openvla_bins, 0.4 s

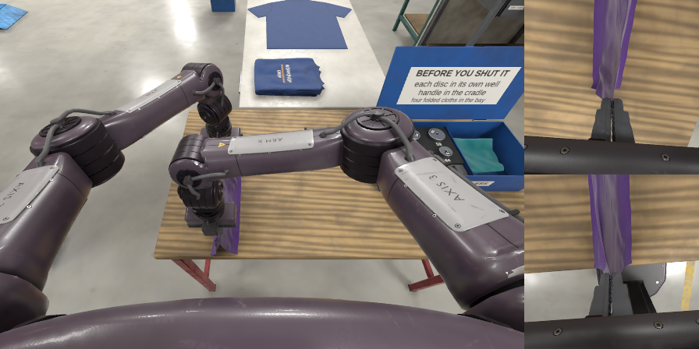R -116 147 637, 0 55 83, 100 0 0, 2. L -117 -50 768, 0 55 84, -100 0 0, 2. Base. Head 0 56. Camera 748, 0 -55 -83

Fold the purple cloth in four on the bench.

122 121 115 128 128 128 8 122 121 116 127 128 128 9 128 128 128 128 128
